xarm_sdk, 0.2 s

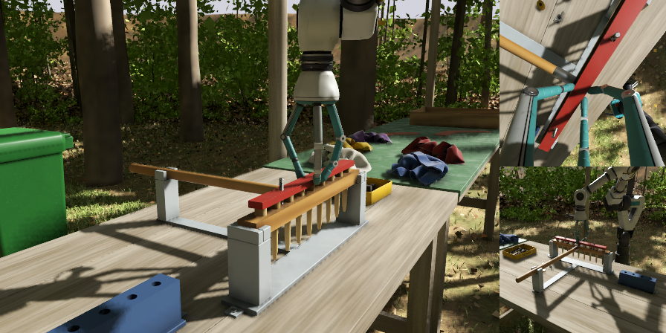R 268 -551 164, 1 0 -100, -62 78 0, 25, tips 0 -25 200, 12 11 197, -11 10 197. Base. Camera 636 206 369, -29 -93 -21, -95 30 -1
arm.set_servo_cartesian([268.1, -550.8, 163.7, -179.8, 0.3, -141.4])
arm.set_gripper_position(120)
arm.move_thumb(0.0, -25.3, 199.5)
arm.move_index(11.9, 10.5, 196.9)
arm.move_middle(-11.1, 10.3, 197.1)
base.move(0.0, 0.0, 0.0)

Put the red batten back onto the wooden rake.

arm.set_servo_cartesian([267.9, -550.8, 163.5, -179.9, 0.3, -141.5])
arm.set_gripper_position(51)
arm.move_thumb(0.0, -21.8, 198.9)
arm.move_index(11.4, 7.6, 196.4)
arm.move_middle(-10.1, 7.9, 196.6)
base.move(0.0, -0.1, 0.0)
